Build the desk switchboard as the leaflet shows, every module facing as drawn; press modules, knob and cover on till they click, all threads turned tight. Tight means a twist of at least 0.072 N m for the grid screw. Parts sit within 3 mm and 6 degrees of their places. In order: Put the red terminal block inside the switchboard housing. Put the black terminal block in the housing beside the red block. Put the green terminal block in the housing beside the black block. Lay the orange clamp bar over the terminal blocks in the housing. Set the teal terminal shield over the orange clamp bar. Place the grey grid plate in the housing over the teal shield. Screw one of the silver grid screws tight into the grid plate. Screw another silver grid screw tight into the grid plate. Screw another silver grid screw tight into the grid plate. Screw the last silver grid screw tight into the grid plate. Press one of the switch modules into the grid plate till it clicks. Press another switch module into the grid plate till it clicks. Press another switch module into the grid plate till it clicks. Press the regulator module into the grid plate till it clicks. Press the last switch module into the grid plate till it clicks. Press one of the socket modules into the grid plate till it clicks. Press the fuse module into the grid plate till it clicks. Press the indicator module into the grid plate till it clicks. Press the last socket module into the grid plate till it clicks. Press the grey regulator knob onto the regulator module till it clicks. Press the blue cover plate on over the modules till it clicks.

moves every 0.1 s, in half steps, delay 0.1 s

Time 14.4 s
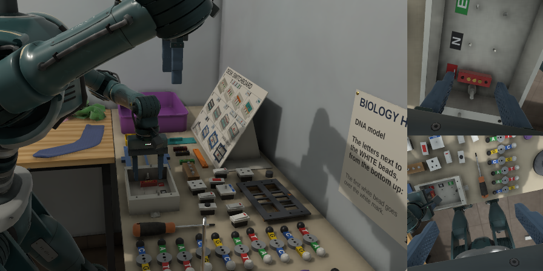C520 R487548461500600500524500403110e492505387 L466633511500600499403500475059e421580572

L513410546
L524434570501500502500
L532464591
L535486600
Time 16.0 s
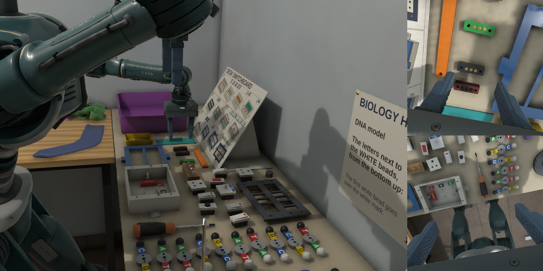C520 R487548461500600500524500403110e492505387 L485627572500600499403500475059e411565582

hold
hold
hold
L505518503
L509536504500498500500
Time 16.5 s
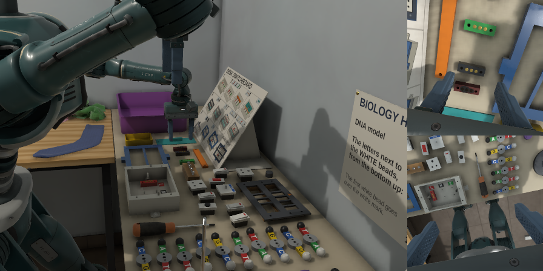C520 R487548461500600500524500403110e492505387 L485627572500600500403500475059e411565582

L509546502
L507548502
L502544501
L500534500
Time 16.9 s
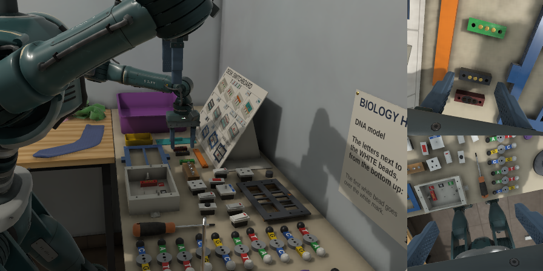C520 R487548461500600500524500403110e492505387 L487637573500600500403500474059e414569580

L500518500
hold
hold
L500500500500500500478
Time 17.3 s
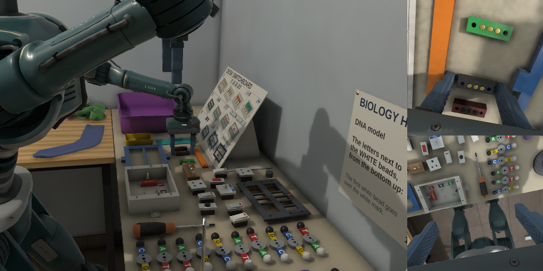C520 R487548461500600500524500403110e492505387 L487641573500600500403500475059e414571579

hold
hold
hold
L500494500
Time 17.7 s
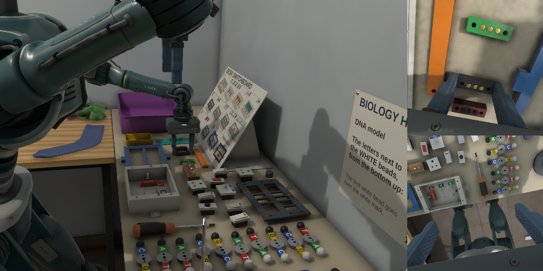C520 R487548461500600500524500403110e492505387 L487641573500600500403500474049e414571579

L499472498
L498446494
L493418481
L488402464
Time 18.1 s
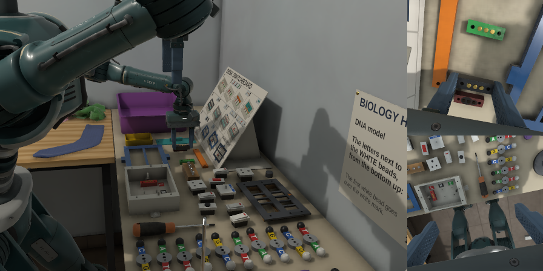C520 R487548461500600500524500403110e492505387 L486633572500600500403500474049e413568581

L480410439
L476428415
L471452400
L470474388
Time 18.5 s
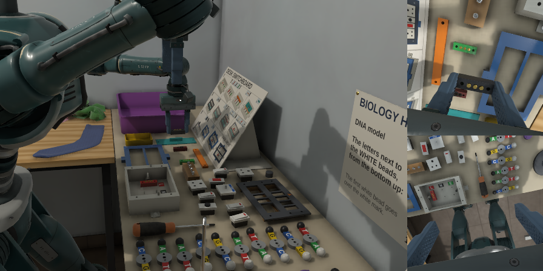C520 R487548460500600500524500403110e492505387 L483615557501600500403501474049e412563583

L469490384
L467498385
L467500385
L469500384
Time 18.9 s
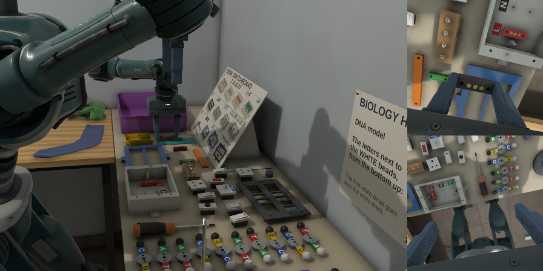C520 R487548461500600500524500403110e492505387 L476613531500600500403500474049e418567580

L469506386e563526459
L471514392e565514458
L477530415
L485548442498502501500
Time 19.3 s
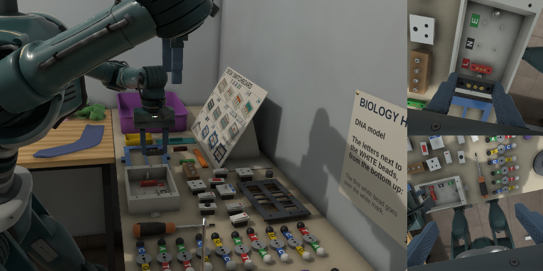C520 R487548460500600500524500403110e492505387 L470615506500600500403500474049e432573571

L490562465
L497564482
L500560492
L499552498
